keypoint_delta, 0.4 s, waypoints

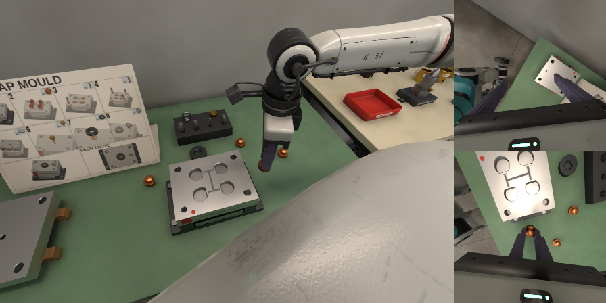R 98 394 298, 1 100 0, 13 0 99, 23. L -442 255 -15, 0 100 0, -83 0 56, 128. Base. Head -34 50. Camera 526, 0 77 64, 100 0 0

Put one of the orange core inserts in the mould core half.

R381498493506499522490499477 L500500500500500500500500500 E501500
